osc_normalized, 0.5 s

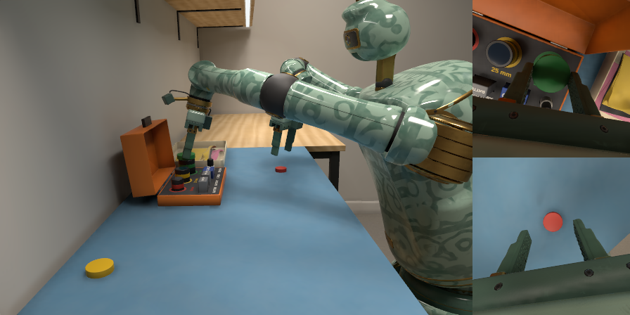R 438 -180 850, 17 -12 -98, -59 -81 -1, 60. L 703 -77 867, 28 7 -96, 20 -98 -1, 49. Base. Camera 467 865 1087, 10 -96 -24, -99 -10 -3

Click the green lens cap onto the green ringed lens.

[0.000, 0.000, 0.000, 0.000, 0.000, 0.000, -0.09, 0.003, 0.003, -0.047, 0.000, 0.000, 0.000, 0.39, 0.000, 0.000, 0.000]
